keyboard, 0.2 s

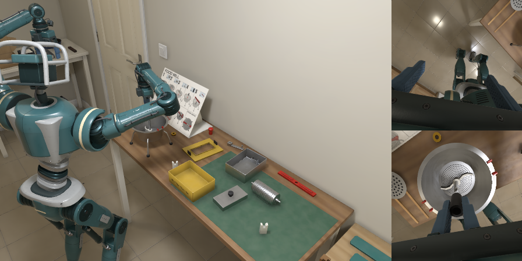R -252 786 1408, 0 100 0, 42 0 -91, 20. L -737 536 1499, 0 100 0, 93 0 -36, 110. Base. Camera 1020, 0 55 83, 100 0 0

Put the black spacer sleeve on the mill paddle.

R> d2 f11 w1 x20
